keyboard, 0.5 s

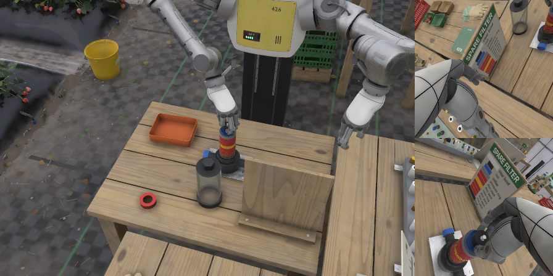R 45 972 964, -1 100 0, 42 0 -91, 25, tips 15 29 134, 26 71 135, 6 70 135, -11 46 60. L 405 835 808, 30 92 25, 66 -40 64, 104, tips 9 10 133, 26 -112 135, 6 -113 135, -11 -43 72. Base. Camera 1186, -2 73 68, 100 2 0

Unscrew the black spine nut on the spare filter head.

R> r1 q2 x14 thumb -1 -7 2 index 0 3 1 middle 1 2 1
